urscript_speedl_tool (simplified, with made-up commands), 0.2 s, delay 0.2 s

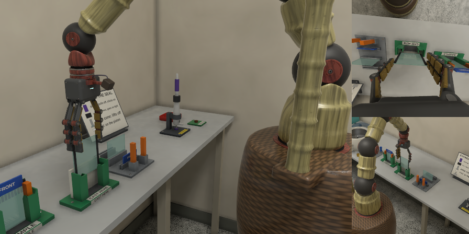R -246 295 780, 1 100 -1, -33 0 -94, 98. Camera 1266, 0 28 96, 100 -1 0

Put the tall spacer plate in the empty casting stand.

speedl(in_tool([-0.004, 0.000, 0.088, 0.00, 0.05, 0.01]), a=5)
rq_move(76)
